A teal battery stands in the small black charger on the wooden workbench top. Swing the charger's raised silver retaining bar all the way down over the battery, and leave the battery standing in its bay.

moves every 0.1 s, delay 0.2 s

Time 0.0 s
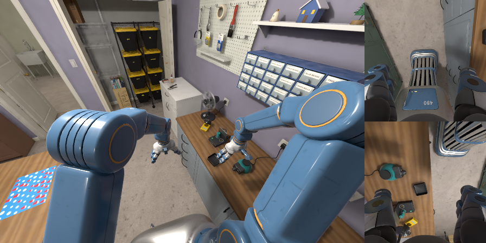C542 R568643342500600500404500473115t500428616i515570617m485570617e567534287 L479645343500600500596500527115t500572616i515429617m485429617e466543283

hold
R501500504501500500500
R502501510502499501500
R504504520503499501500
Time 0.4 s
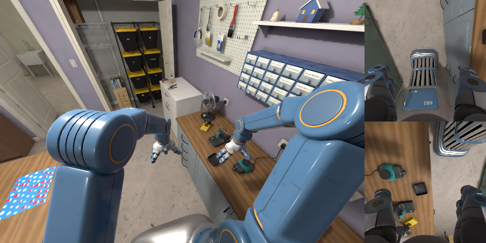C542 R568643342500600500404500473115t500428616i515570617m485570617e567534287 L479645343500600500596500527115t500572616i515429617m485429617e466543283

R507506531505498502500
R508508541507497503500
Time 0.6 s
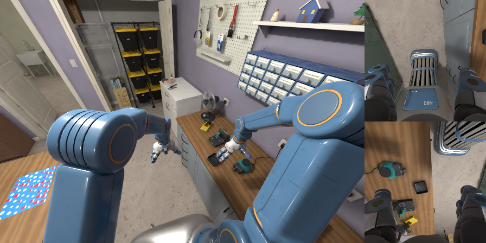C542 R568644345499600502404500472115t500428616i515570617m485570617e567535288 L479645343500600500596500527115t500572616i515429617m485429617e466543283

R510510547508497503500
R511511550509497503500
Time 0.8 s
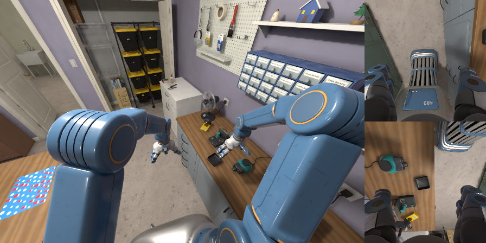C542 R570645353497600506405499470115t500428616i515570617m485570617e568537292 L479645343500600500596500527115t500572616i515429617m485429617e466543283

R511513550509497503500
R510514550509496503500
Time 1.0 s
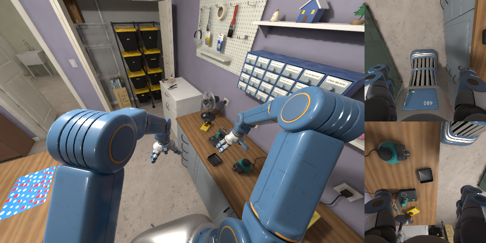C542 R572648363495599512405499468115t500428616i515570617m485570617e569541298 L479645343500600500596500527115t500572616i515429617m485429617e466543283

R510516550509496503500
R510518550509497503500
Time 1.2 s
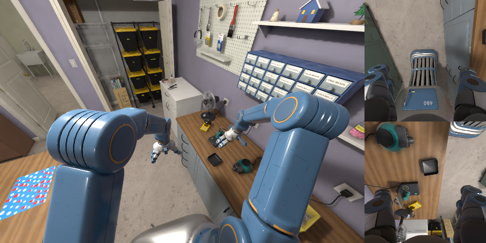C542 R574651374492598518406499465115t500428616i515570617m485570617e571547304 L479645343500600500596500527115t500572616i515429617m485429617e466543283

R510521549509497503500
R510524547509497503500
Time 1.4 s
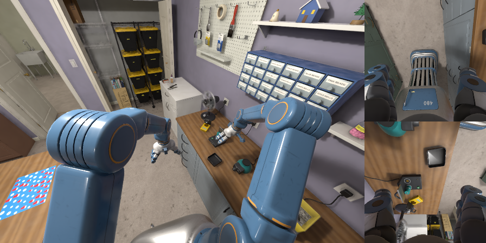C542 R576653383490597522407499463115t500428616i515570617m485570617e574554309 L479645343500600500596500527115t500572616i515429617m485429617e466543283

R510526544509497503500
R509528539509497503500
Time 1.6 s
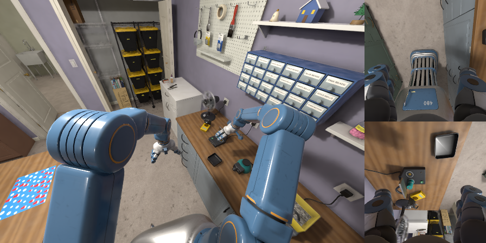C542 R579659396486595529408499460115t500428616i515570617m485570617e576563315 L479645343500600500596500527115t500572616i515429617m485429617e466543283

R507528534508497503500
R505524525507498502500 L500499499
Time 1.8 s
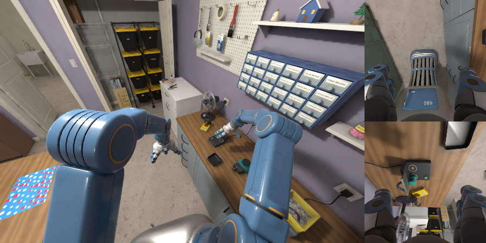C542 R581665406483592535409499458115t500428616i515570617m485570617e578574319 L479645343500600500596500527115t500572616i515429617m485429617e466543283

R503517515505499501500
R501509507503499501500
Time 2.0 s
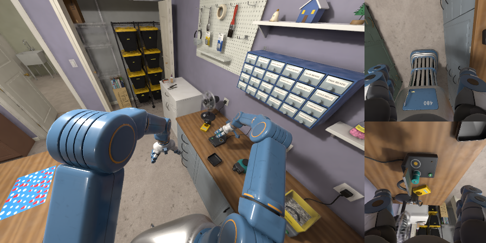C542 R582671412480590539410499456115t500428616i515570617m485570617e579585323 L479645343500600500596500527115t500572616i515429617m485429617e466543283

hold
R500500500
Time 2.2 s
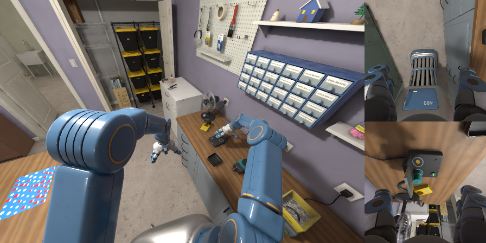C542 R583675415479589541410500455115t500428616i515570617m485570617e580592324 L479645343500600500596500527115t500572616i515429617m485429617e466543283

hold
hold
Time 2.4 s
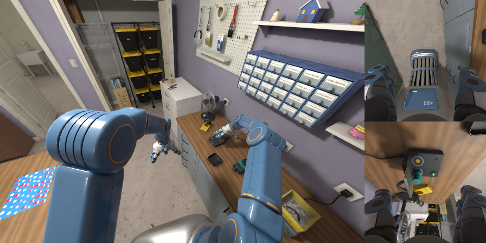C542 R583675416479588542411500455115t500428616i515570617m485570617e580593324 L479645343500600500596500527115t500572616i515429617m485429617e466543283

R500503499
R501508499
R501512500
R501514500500501500500
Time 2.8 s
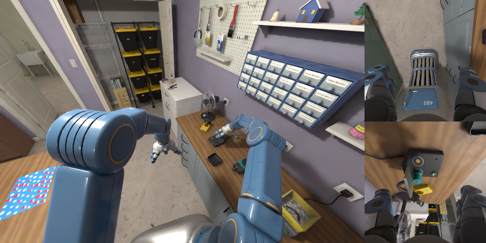C542 R583676415479588542411500455115t500428616i515570617m485570617e580593325 L479645343500600500596500527115t500572616i515429617m485429617e466543283

R500514499499501501500
R499513498499500502500
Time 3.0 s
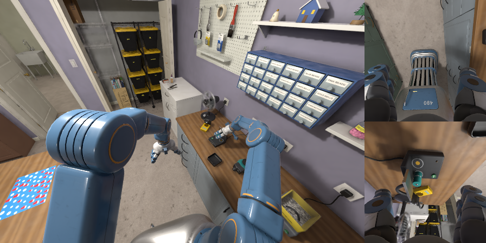C542 R583678415479588542411500455115t500428616i515570617m485570617e580596325 L479645343500600500596500527115t500572616i515429617m485429617e466543283

R496509497499500503500
R492505496498500504500
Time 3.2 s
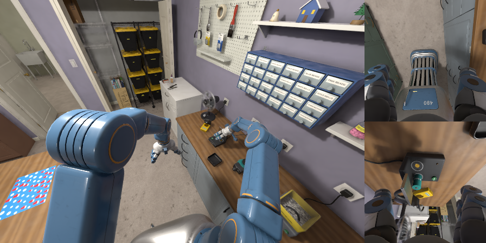C542 R583682415479588541410499456115t500428616i515570617m485570617e580598325 L479645343500600500596500527115t500572616i515429617m485429617e466543283

R488500495498500504500
R487497494498500504500
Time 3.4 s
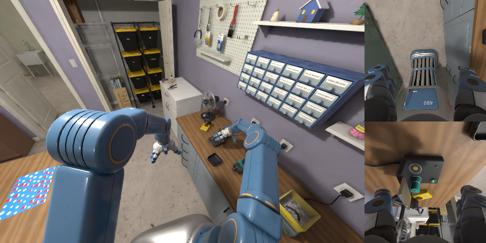C542 R582684415477588541410497456115t500428616i515570617m485570617e580601325 L479645343500600500596500527115t500572616i515429617m485429617e466543283

R486497493498500505500
R486499492498500506500
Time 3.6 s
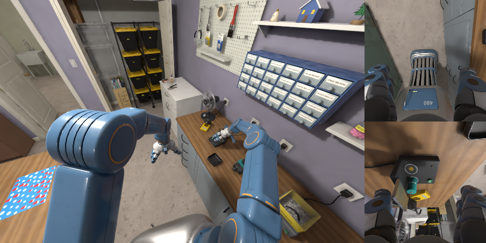C542 R580684414474588539411493456115t500428615i515570617m485570617e580600325 L479645343500600500596500527115t500572616i515429617m485429617e466543283

R486502493497500505500
R488505494497500504500
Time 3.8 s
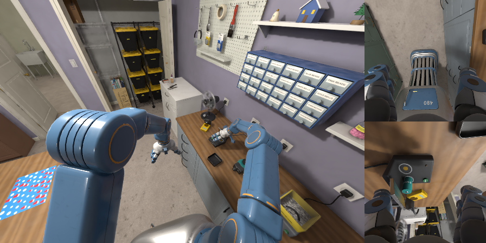C542 R577684412471588538411489456115t500427615i515570617m485570617e580599325 L479645343500600500596500527115t500572616i515429617m485429617e466543283

R490508495498500503500t500502501
R493510496499500503500
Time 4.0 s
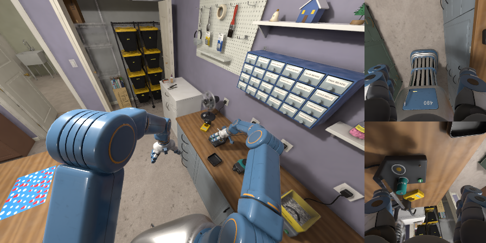C542 R575684411468587537411486456115t500427615i515570617m485570617e581598325 L479645343500600500596500527115t500572616i515429617m485429617e466543283

R496508497t500503502
R498506498
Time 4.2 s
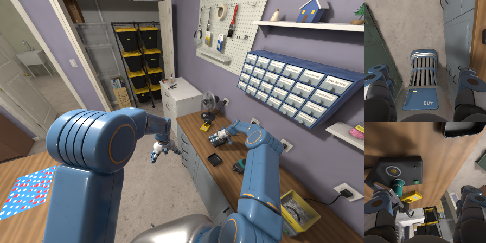C542 R572685410466587535412483457115t500426615i515570617m485570617e581599325 L479645343500600500596500527115t500572616i515429617m485429617e466543283

Rt500503502
R500501500t500501501
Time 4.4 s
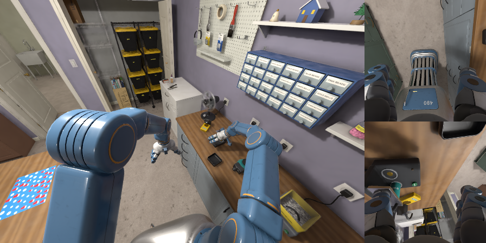C542 R571687409464587535412481457115t500427615i515570617m485570617e581600325 L479645343500600500596500527115t500572616i515429617m485429617e466543283

hold
hold
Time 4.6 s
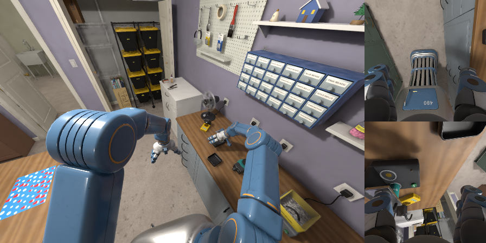C542 R571688409464587535412481457115t500428616i515570617m485570617e581601325 L479645343500600500596500527115t500572616i515429617m485429617e466543283

R500494500500500499500
R500487500501500498500
R500478499502500496500
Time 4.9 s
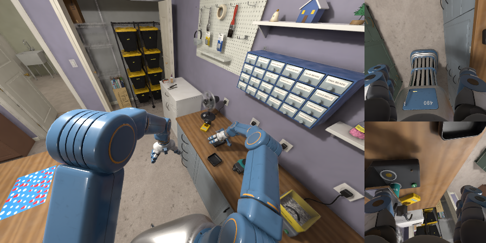C542 R571688409465587535412481457115t500428616i515570617m485570617e581601325 L479645343500600500596500527115t500572616i515429617m485429617e466543283

R499473497502500495500t500499500
R498470497503500495500
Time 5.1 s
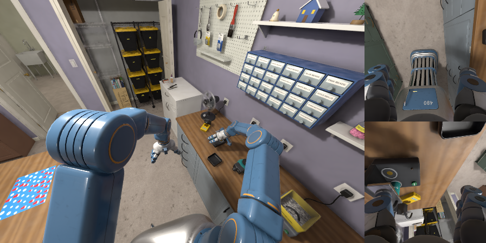C542 R571686409466587536411483457115t500429616i515570617m485570617e581598324 L479645343500600500596500527115t500572616i515429617m485429617e466543283

R498470496503500495500
R497471494503500494500e491465495
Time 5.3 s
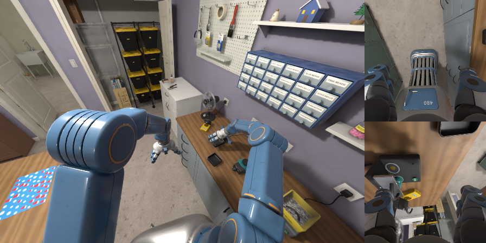C542 R570682409469588537411486456115t500429616i515570617m485570617e581591323 L479645343500600500596500527115t500572616i515429617m485429617e466543283

R496472493502500494500
R496478494502500496500
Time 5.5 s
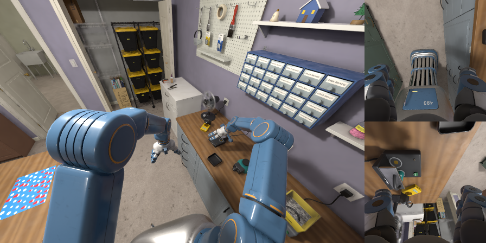C542 R570675408472588539411491456115t500429616i515570617m485570617e580583322 L479645343500600500596500527115t500572616i515429617m485429617e466543283

R498485495501499497500
R499493497
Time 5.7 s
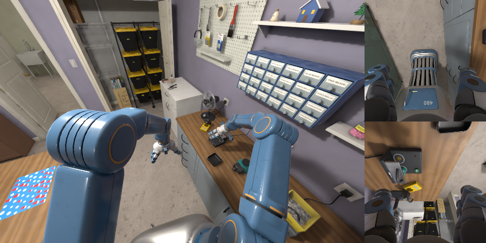C542 R569667406477588541410497456115t500428616i515570617m485570617e578576320 L479645343500600500596500527115t500572616i515429617m485429617e466543283

R499497499500500500500
R500499500
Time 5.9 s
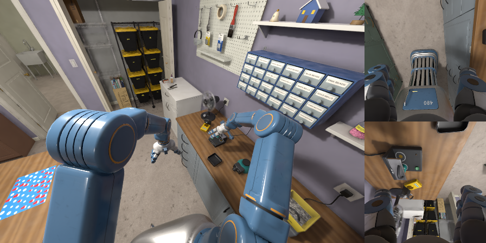C542 R569664406479588542410499456115t500428616i515570617m485570617e577572319 L479645343500600500596500527115t500572616i515429617m485429617e466543283

hold
hold
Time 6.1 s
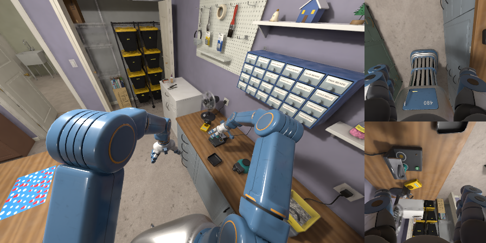C542 R568663405479588542410500456115t500428616i515570617m485570617e577571319 L479645343500600500596500527115t500572616i515429617m485429617e466543283

hold
hold
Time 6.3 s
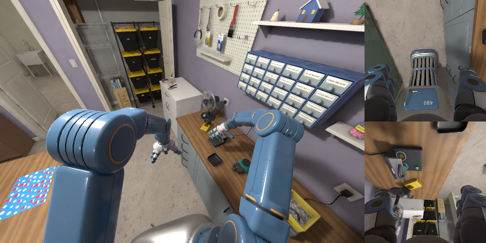C542 R568663405479588542410500456115t500428616i515570617m485570617e577571319 L479645343500600500596500527115t500572616i515429617m485429617e466543283

hold
hold
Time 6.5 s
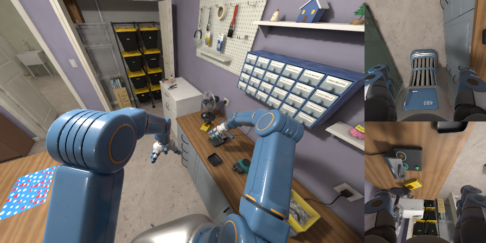C542 R568663405479588542410499456115t500428616i515570617m485570617e577571319 L479645343500600500596500527115t500572616i515429617m485429617e466543283

hold
hold
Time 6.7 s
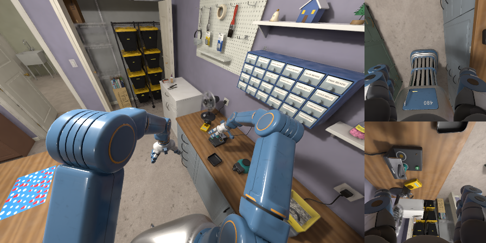C542 R568663405479588542410499456115t500428616i515570617m485570617e577571319 L479645343500600500596500527115t500572616i515429617m485429617e466543283

hold
hold
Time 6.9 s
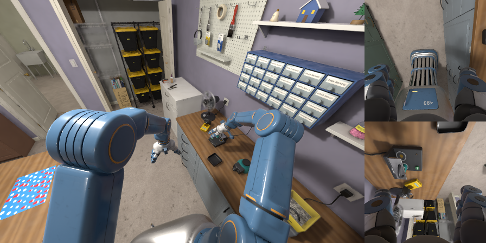C542 R568663405479588542410499456115t500428616i515570617m485570617e577571319 L479645343500600500596500527115t500572616i515429617m485429617e466543283

done
